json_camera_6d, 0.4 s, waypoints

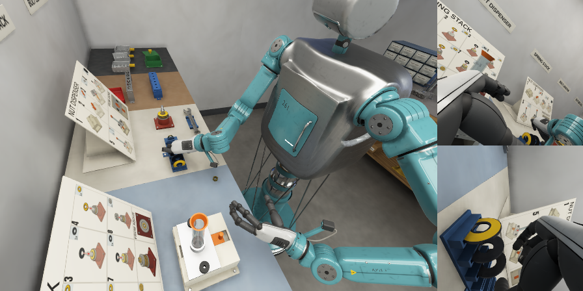R -179 14 811, -44 4 89, -89 3 -45, 33, tips 15 14 109, 15 80 110, 6 44 74. L 94 161 552, -40 -62 68, 88 -4 47, 96, tips 15 12 123, 21 -106 124, 4 -106 125. Base. Camera 641, 10 -72 -69
{"right": {"position": [-0.179, 0.014, 0.811], "rotation": [0.048, 0.999, -0.025, -0.895, 0.032, -0.446], "gripper": 0.033, "thumb": [0.015, 0.014, 0.109], "index": [0.015, 0.080, 0.110], "middle": [0.006, 0.044, 0.074]}, "left": {"position": [0.094, 0.161, 0.552], "rotation": [0.265, -0.782, -0.563, 0.879, -0.044, 0.475], "gripper": 0.096, "thumb": [0.015, 0.012, 0.123], "index": [0.021, -0.106, 0.124], "middle": [0.004, -0.106, 0.125]}, "base": [0.000, 0.000, 0.000]}

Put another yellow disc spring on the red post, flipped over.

{"right": {"position": [-0.181, 0.034, 0.828], "rotation": [0.052, 0.998, -0.026, -0.894, 0.035, -0.446], "gripper": 0.033, "thumb": [0.015, 0.014, 0.109], "index": [0.015, 0.080, 0.110], "middle": [0.006, 0.043, 0.075]}, "left": {"position": [0.094, 0.160, 0.552], "rotation": [0.265, -0.782, -0.563, 0.879, -0.044, 0.475], "gripper": 0.096, "thumb": [0.015, 0.012, 0.123], "index": [0.021, -0.106, 0.124], "middle": [0.004, -0.106, 0.125]}, "base": [0.000, 0.000, 0.000]}
